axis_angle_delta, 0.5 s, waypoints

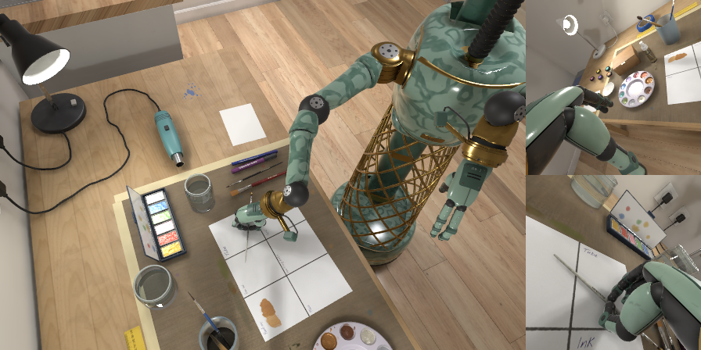R 517 -381 750, 2 -5 -100, 28 -96 6, 0, tips 15 30 90, 16 43 92, 6 37 58. L 455 -17 1001, 0 0 -100, -100 0 0, 81, tips 13 10 103, 18 -89 104, 3 -89 105. Camera 853 -223 1571, -51 -18 -84, -36 93 2

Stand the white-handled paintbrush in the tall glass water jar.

right position: 0.0 0.0 3.2; gripper: 0.1; thumb: 0.1 0.4 -0.2; index: 0.1 -0.4 -0.2; middle: 0.0 0.1 -0.4
left position: 0.0 0.0 0.0
